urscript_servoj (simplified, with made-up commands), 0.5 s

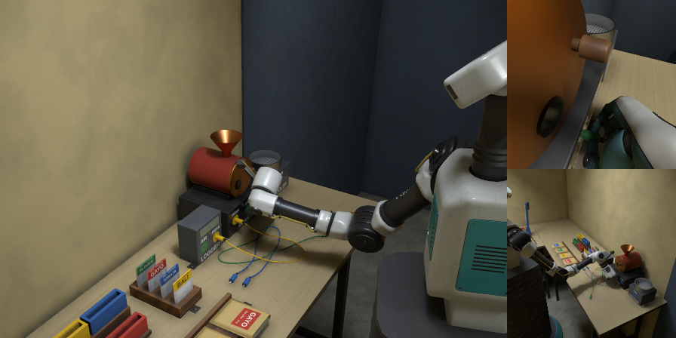R joints 28 20 72 -15 -83 114, 543 -491 861, 49 -1 -87, -33 -93 -18, 0, tips 16 38 105, 18 60 108, 7 45 63, -10 43 56, -22 42 51. Torso joints 364. Base. Camera 224 895 1782, 19 -86 -47, -98 -22 0
servoj([0.4877, 0.3431, 1.2557, -0.2674, -1.4535, 1.9885])
rq_move(255)
set_thumb([0.016, 0.038, 0.105])
set_index([0.018, 0.060, 0.108])
set_middle([0.007, 0.045, 0.063])
set_ring([-0.010, 0.043, 0.056])
set_little([-0.022, 0.042, 0.051])
set_torso([0.364])
set_base([0.000, 0.000, 0.0000])

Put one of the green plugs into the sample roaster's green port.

servoj([0.4540, 0.3579, 1.3102, -0.2516, -1.4676, 1.9794])
set_thumb([0.022, 0.062, 0.086])
set_index([0.024, 0.031, 0.087])
set_middle([0.007, 0.044, 0.063])
set_little([-0.021, 0.042, 0.050])
set_base([0.000, 0.000, 0.0012])
